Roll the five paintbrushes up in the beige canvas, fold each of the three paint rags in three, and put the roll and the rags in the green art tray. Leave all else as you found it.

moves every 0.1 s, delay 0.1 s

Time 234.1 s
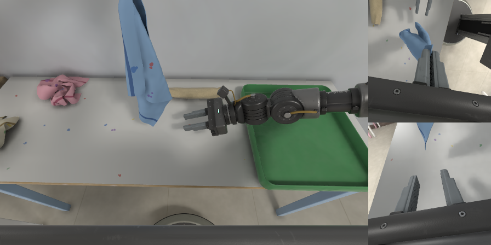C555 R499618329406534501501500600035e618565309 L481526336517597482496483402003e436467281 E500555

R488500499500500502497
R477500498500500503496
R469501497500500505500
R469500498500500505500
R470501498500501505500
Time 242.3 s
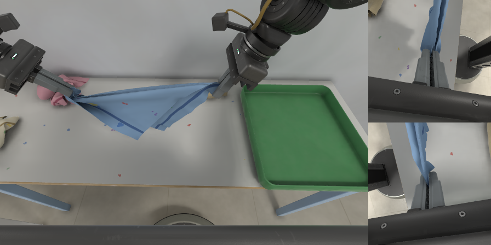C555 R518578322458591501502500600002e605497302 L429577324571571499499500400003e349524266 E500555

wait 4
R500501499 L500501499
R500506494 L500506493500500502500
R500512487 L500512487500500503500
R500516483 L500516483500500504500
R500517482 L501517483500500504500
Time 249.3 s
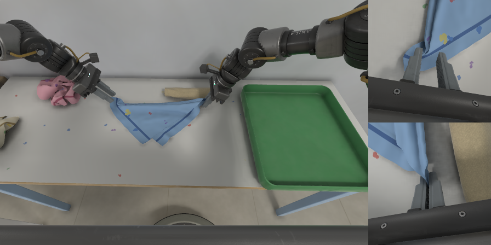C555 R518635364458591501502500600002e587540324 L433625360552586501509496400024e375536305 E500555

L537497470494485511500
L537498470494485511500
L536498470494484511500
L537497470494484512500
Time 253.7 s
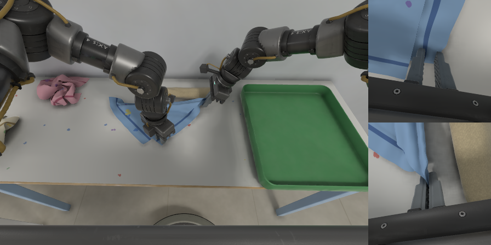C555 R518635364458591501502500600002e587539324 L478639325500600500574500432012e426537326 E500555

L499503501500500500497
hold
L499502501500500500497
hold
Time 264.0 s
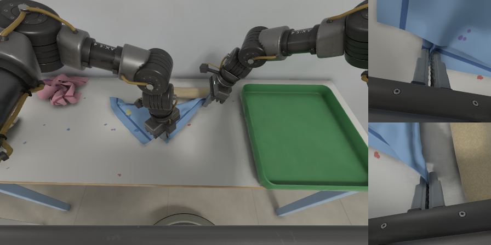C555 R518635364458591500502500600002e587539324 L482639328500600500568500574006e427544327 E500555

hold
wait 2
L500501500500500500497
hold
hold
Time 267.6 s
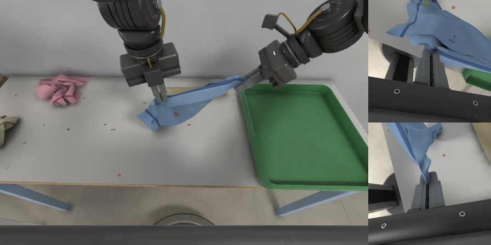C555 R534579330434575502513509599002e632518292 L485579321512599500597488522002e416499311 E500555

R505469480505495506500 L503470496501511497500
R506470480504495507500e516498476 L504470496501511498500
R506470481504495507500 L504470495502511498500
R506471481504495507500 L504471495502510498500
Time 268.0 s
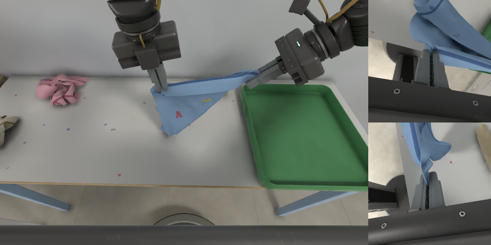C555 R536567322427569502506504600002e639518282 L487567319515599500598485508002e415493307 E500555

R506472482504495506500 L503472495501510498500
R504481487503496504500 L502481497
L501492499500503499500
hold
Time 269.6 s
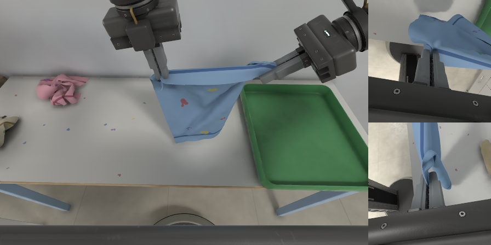C555 R538560317423564501501500600002e643519276 L488560318518598500598482499002e414489304 E500555

hold
hold
hold
hold
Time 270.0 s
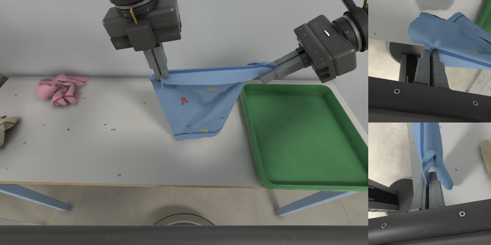C555 R538560317423564501501500600002e643519276 L488560318518598500598482499002e414489304 E500555

hold
hold
hold
hold
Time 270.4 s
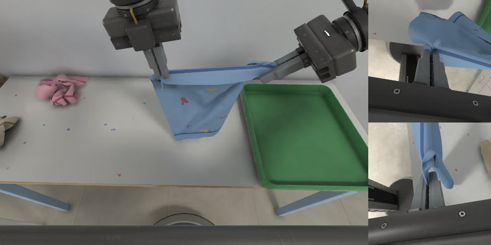C555 R538560317423564501501500600002e643519276 L488560318518598500598482499002e414489304 E500555

hold
hold
hold
hold
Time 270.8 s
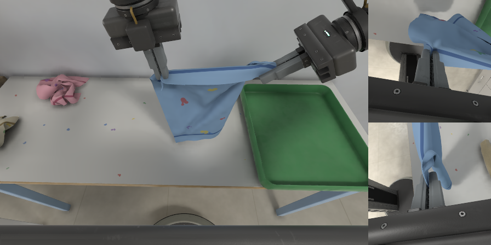C555 R538560317423564501501500600002e643519276 L488560318518598500598482499002e414489304 E500555

hold
hold
hold
hold
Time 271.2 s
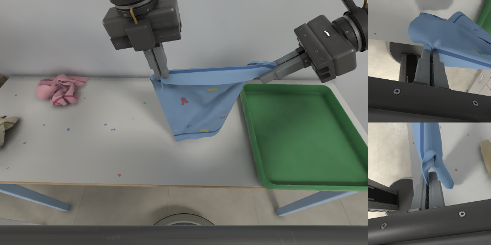C555 R538560317423564501501500600002e643519276 L488560318518598500598482499002e414489304 E500555

hold
hold
hold
hold
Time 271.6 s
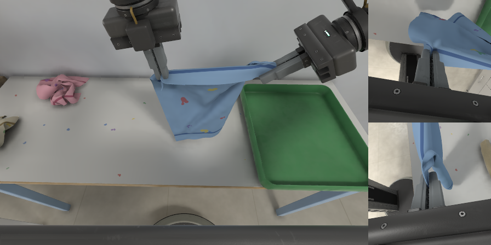C555 R538560317423564501501500600002e643519276 L488560318518598500598482499002e414489304 E500555

hold
hold
hold
hold
R500500500494505500500
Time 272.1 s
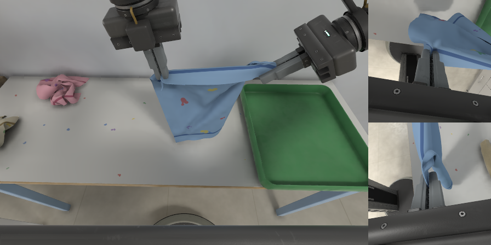C555 R538560317423564501501500600002e643519276 L488560318518598500598482499002e414489304 E500555

R500500500489510500500
R500500500485513500500
R500499500485513500500
R500499500485513500500
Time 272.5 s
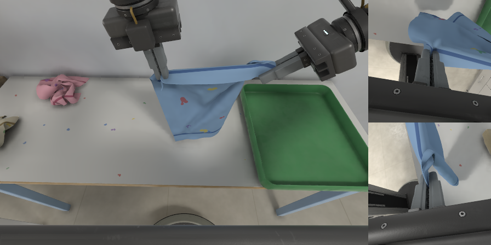C555 R538560317424565501516518597002e643519277 L488560318518598500598482499002e414489304 E500555

R500499500485513500500
R500500500485513499500e499496500
R500500500485513499500
R500500500485513500500
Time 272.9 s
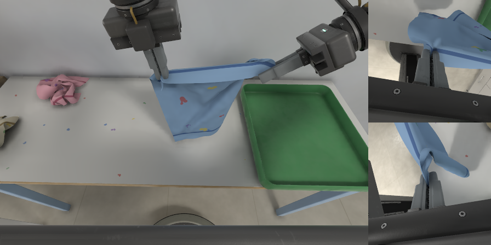C555 R538560317425566501533536587002e643518277 L488560318518598500598482499002e414489304 E500555

R500500500485513500500
R501500500485513500500
R501499500485514500500
R501499499485514500500
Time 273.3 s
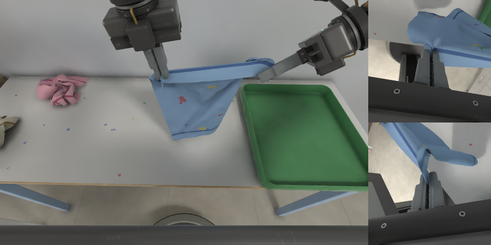C555 R538560317425566501547552571002e643518277 L488560318518598500598482499002e414489304 E500555

R500500499485513500500
R500500500485513500500e499496499
R501500500485513500500
R501499500485514500500
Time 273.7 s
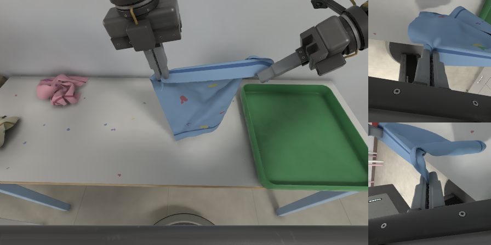C555 R538560317425566501558565550002e642517277 L488560318518598500598482499002e414489304 E500555

R501499500485514499500
R501499500485513499500 L499500500500500501500
R501500500486513499500
R501500500486513500500
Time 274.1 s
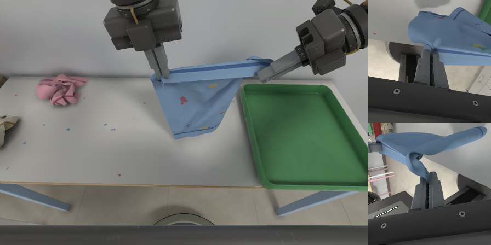C555 R537560317426567500564571528002e642517277 L488560318518598500598482499002e414489304 E500555

R501500501487514500500
R502499501487513500500
R502499500487513499500
R502499500486513499500
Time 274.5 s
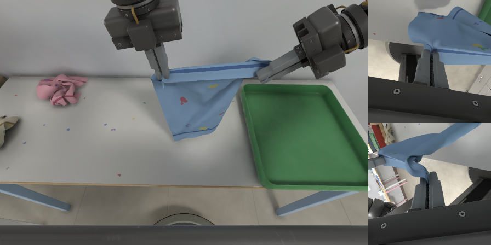C555 R537560317426567501567574500002e642517278 L488560318518598500598482498002e414489304 E500555

R502500500486514499500
R502500501487514499500
R502500500487514499500e498495498
R503500500487513499500
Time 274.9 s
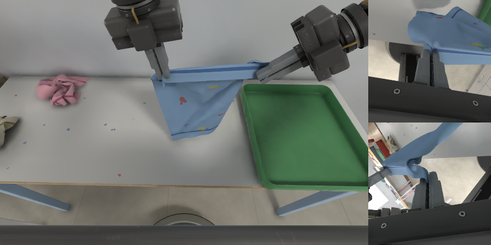C555 R537560317427568501566572478002e642517278 L488560318518598500598482498002e414489304 E500555

R503500500486513499500
R503499501486514499500
R503499501486514499500
R503499501487514498500
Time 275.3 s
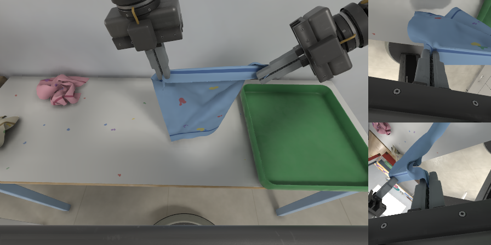C555 R537560317427569501560564452002e641516278 L489560318519598500598481498002e414489304 E500555

R503500500487513498500
R503500500487513498500
R503500500487513499500
R503499501491509499500
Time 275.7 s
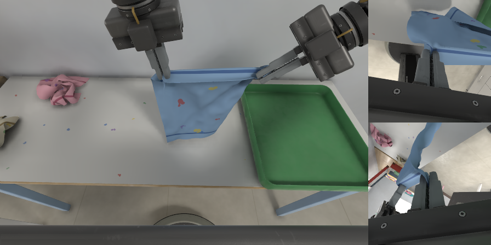C555 R537560317429570501553554434002e641516279 L489560318519598500598481498002e414489304 E500555

hold
hold
R503500500
hold
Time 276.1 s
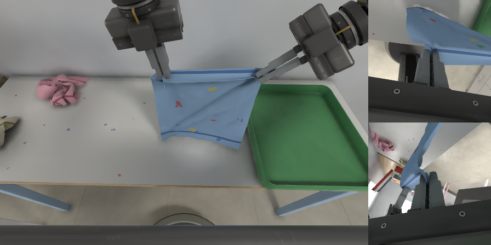C555 R537560317429570500549550429002e640515279 L489560318519598500598481498002e414489304 E500555

hold
hold
hold
hold
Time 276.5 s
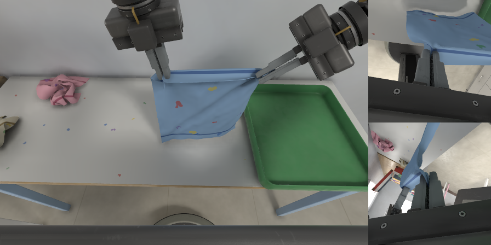C555 R537560317429570500549550429002e640516279 L489560318519598500598481498002e414489304 E500555

hold
hold
hold
hold
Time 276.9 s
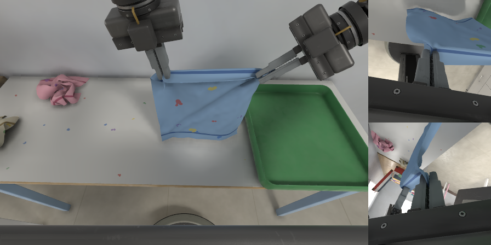C555 R537560317429570500549550429002e640516279 L489560318519598500598481498002e414489304 E500555

hold
hold
hold
hold
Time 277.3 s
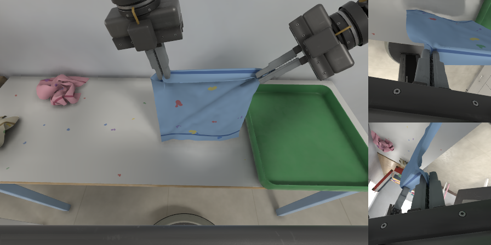C555 R537560317429570500549550429002e640516279 L489560318519598500598481498002e414489304 E500555

hold
hold
hold
hold
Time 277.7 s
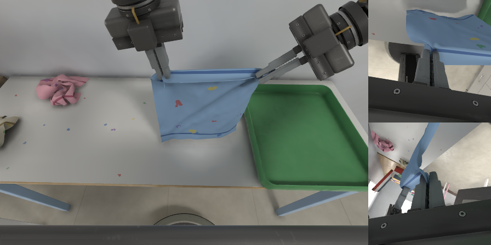C555 R537560317429570500549550429002e640516279 L489560318519598500598481498002e414489304 E500555

hold
hold
hold
hold
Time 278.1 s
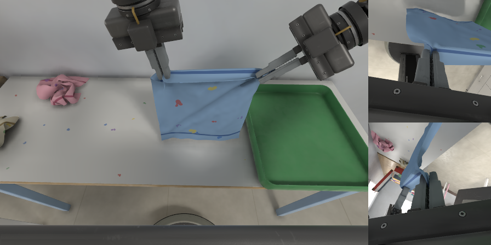C555 R537560317429570500549550429002e640516279 L489560318519598500598481498002e414489304 E500555

hold
hold
hold
hold
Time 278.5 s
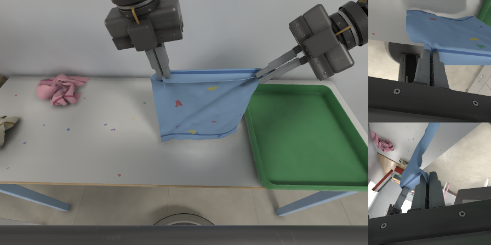C555 R537560317429570500549550429002e640516279 L489560318519598500598481498002e414489304 E500555

hold
hold
hold
hold
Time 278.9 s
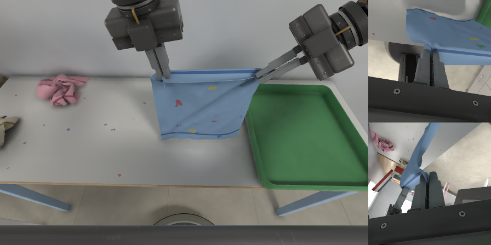C555 R537560317429570500549550429002e640516279 L489560318519598500598481498002e414489304 E500555

hold
R501499501
R499499501
R498500501
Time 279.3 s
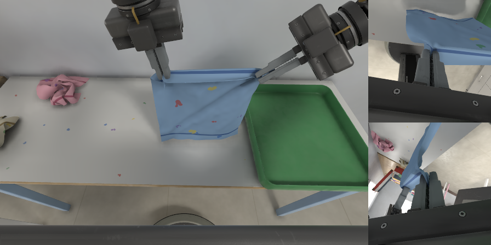C555 R537560317429570500549550429002e640515279 L489560318519598500598481498002e414489304 E500555

R497500500
hold
R500499500
hold
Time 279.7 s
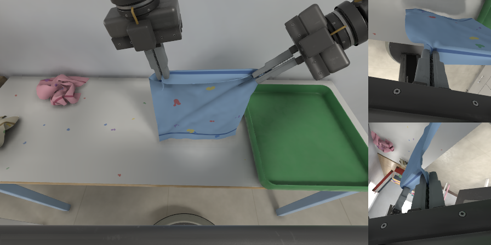C555 R535560317429570500549550428002e639515280 L488560318518598500598482498002e414489304 E500555

hold
hold
hold
hold
hold
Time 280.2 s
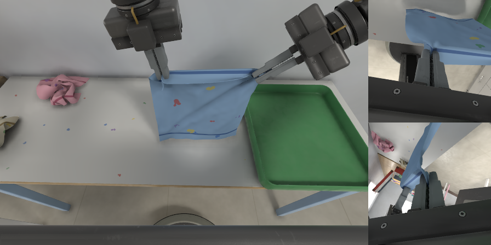C555 R535560317429570500549550428002e639515280 L488560318518598500598482498002e414489304 E500555

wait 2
R500501495502499498500 L498501494500500501500
R499502489503498495500 L497502489500500502500
R498502485503497493500 L497503485
R497502484503497493500e493485499 L497503484500500503500e501495496
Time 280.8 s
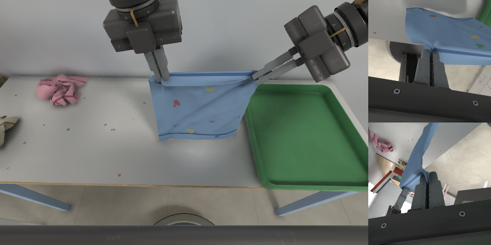C555 R535560315431572501551550430002e639514280 L488560316517598500598483498002e414489304 E500555

R497503484503497494500e493485499 L497503484e502494495
R498504486503497494500 L498504486500500503500e502496497
R499508494502497494500 L499508493
R500513502501498494500 L499514502
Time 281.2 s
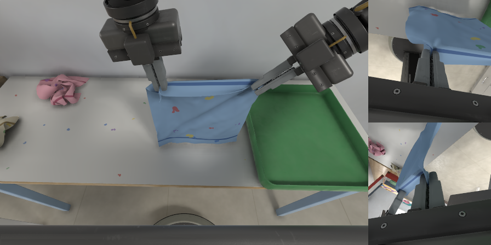C555 R534561309437578501558548434002e635508281 L487561310514599500599486498002e415488303 E500555

R500517508500500494500 L499517508
R500518510500500494500 L499518510
R501518514500500495500 L500518513
R501519517500500496500 L500519517
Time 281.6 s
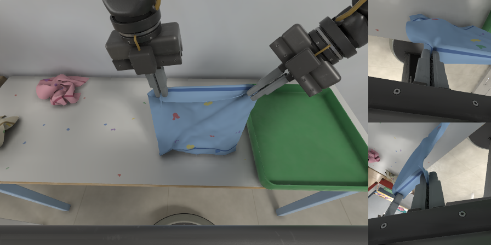C555 R534568311444583501562543435002e631507286 L487568313514599500599486499002e416492306 E500555

R501519521500500497500 L500519521
R501520522500500496500 L500519523
R501519523500500496500 L500519523
R501519522501500496500e487501515 L500520522
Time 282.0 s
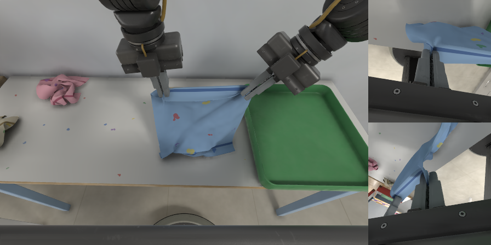C555 R534575319447585500564540435002e627509292 L487575321514599499599486498002e417498311 E500555

R501519521501501496500 L500519522
R501519521501501496500 L500519522
R501519522500500497500 L500519522
R501519522500500497500 L500519522
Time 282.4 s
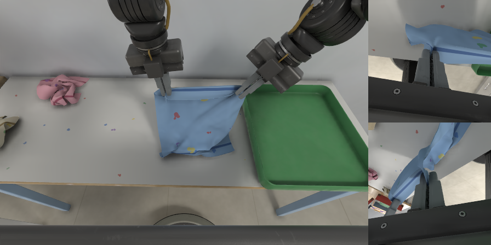C555 R534583328452588501566537435002e622511298 L488583329514599499599486498002e419504315 E500555

R501519522500500496500 L500520522
R501519521500500496500 L500519522
R500518521500500496500 L500519522
R500518522 L500518523e507510505
